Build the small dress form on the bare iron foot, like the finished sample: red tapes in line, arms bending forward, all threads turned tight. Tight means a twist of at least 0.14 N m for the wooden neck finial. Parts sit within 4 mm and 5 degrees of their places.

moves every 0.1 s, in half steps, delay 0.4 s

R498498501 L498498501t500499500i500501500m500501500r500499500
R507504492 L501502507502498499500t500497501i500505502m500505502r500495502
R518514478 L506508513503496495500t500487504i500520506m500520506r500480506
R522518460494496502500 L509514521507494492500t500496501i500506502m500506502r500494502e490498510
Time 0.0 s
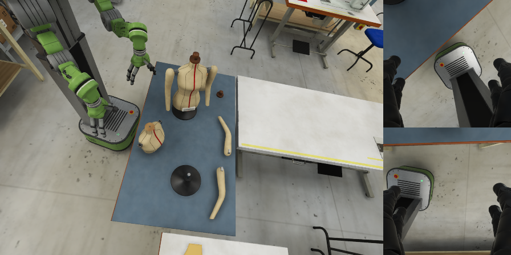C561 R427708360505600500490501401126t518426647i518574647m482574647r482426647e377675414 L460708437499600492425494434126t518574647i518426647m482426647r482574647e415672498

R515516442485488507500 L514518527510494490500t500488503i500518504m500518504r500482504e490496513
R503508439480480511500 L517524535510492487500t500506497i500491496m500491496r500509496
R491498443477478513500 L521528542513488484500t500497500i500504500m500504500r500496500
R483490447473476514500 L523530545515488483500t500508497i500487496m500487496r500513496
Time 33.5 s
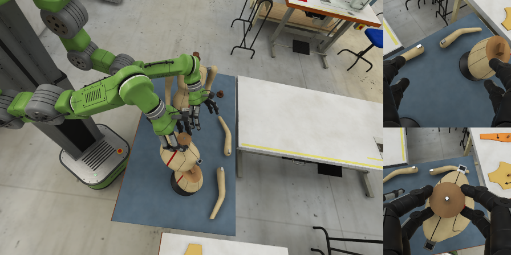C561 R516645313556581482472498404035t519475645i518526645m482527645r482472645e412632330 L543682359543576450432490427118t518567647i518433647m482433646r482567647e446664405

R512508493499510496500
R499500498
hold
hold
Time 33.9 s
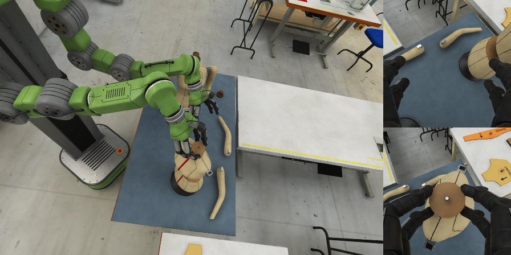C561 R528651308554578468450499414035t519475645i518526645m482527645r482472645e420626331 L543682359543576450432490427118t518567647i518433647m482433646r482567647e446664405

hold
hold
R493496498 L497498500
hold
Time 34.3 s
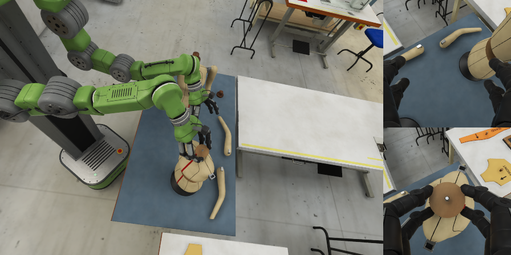C561 R531652307553577466446500416035t519475645i518526645m482527645r482472645e422624332 L543682359543576450432490427118t518567647i518433647m482433646r482567647e446664405

R492496499
hold
hold
hold
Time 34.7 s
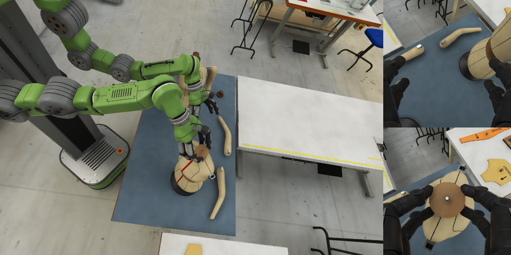C561 R531652307554577466446500416035t519475645i518526645m482527645r482472645e422625332 L543682359543576450432490427118t518567647i518433647m482433646r482567647e446664405

R494504502501500502500
R493510501504500505500
R493508501
R494502499
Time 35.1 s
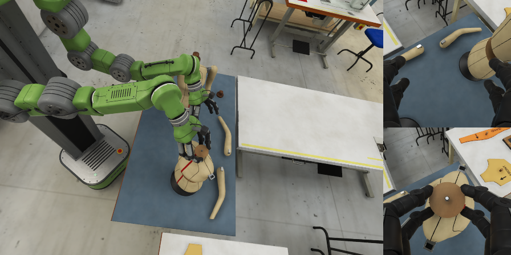C561 R530652307554577466446500416035t519475645i518526645m482527645r482472645e422625332 L543682359543576450432490427118t518567647i518433647m482433646r482567647e446664405

R494502499
R493502501
R493504501
R493504501
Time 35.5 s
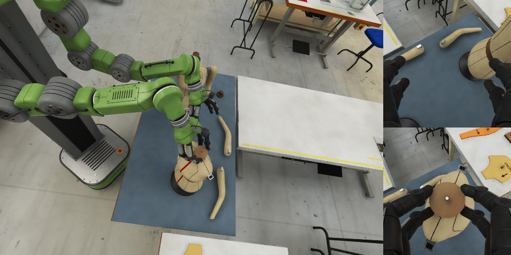C561 R530655307552579467446500416035t519475645i518526645m482527645r482472645e422624331 L543682359543576450432490427118t518567647i518433647m482433646r482567647e446664405

R494502499
hold
hold
hold
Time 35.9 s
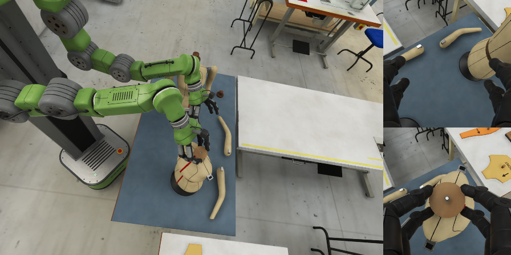C561 R530657307552579467446500416035t519475645i518526645m482527645r482472645e422626331 L543682359543576450432490427118t518567647i518433647m482433646r482567647e446664405

hold
hold
R493494501
hold
R493494501
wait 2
R493502501
R493510501500498500500
R494514499
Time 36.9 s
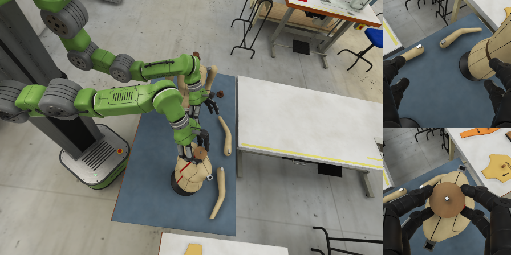C561 R530657307552579467446500416035t519475645i518526645m482527645r482472645e422626331 L543682359543576450432490427118t518567647i518433647m482433646r482567647e446664405

R494512499
hold
R494500499t500524490i501464483m501463483r501537484
R494498499t500508498i500487497m500486497r500514497
Rt500499500i500500501m500501500r500500501
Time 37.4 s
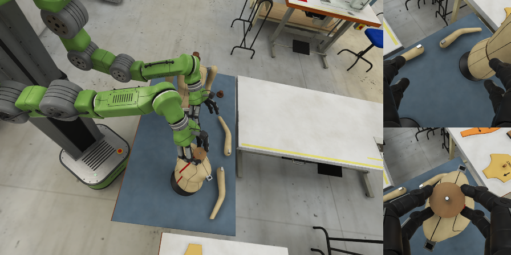C561 R530660307552579467447500415035t519475645i518526645m482527645r482472645e422628331 L543682359543576450432490427118t518567647i518433647m482433646r482567647e446664405

Rt500499500i500501500m500501500r500499500
Rt500499500i500501500m500501500r500499500
Rt500499499i500501499m500502499r500499499
Rt500495500i500506500m500505500r500495500
Rt499487500i500514500m500513500r500488500
Rt499486501m500510501r500488500
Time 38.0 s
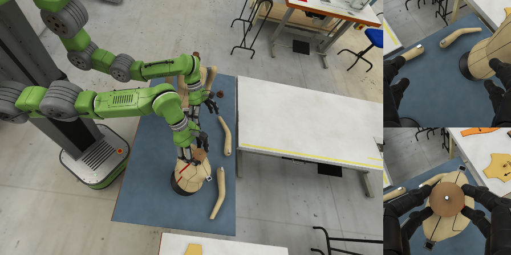C561 R530660307552579467447500415041t519472645i518528646m482529646r482469646e422628331 L543682359543576450432490427118t518567647i518433647m482433646r482567647e446664405

Rt500492501i500508500r500493501
Rr500499501
hold
Rt500501500
hold
